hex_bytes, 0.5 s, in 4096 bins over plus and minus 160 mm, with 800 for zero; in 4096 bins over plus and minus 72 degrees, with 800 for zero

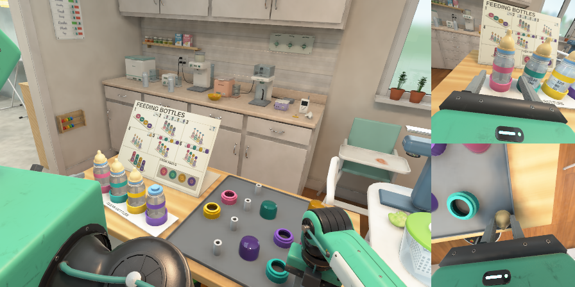R 240 551 384, 1 100 0, 88 -1 -47, 32. L -410 513 745, 55 10 83, 83 1 -56, 76. Base. Camera 585, 3 42 91, 100 -6 0

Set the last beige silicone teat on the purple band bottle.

8504585307FC7FE80FBF48018007FE8008008004F2800800800
